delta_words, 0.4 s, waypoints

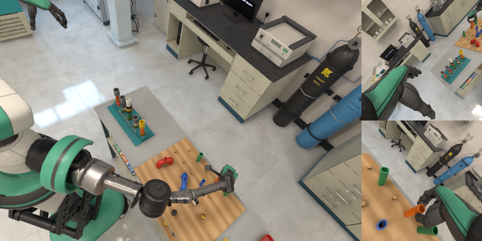R 367 999 348, 0 100 0, 58 0 82, 19, tips 15 28 124, 24 63 125, 6 62 125, -10 40 65, -21 39 59. L -475 546 796, 0 100 0, -92 0 -38, 96, tips 15 12 123, 21 -106 124, 4 -106 125, -13 -107 122, -28 -104 102. Base. Camera 1111, 12 82 56, 99 -15 0

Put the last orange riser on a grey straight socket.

R up 12 tipaway 1 ccw 1 close 15t501512497i499495498m500496498r500500496l501500495 L right 0 tipaway 0 B500500500
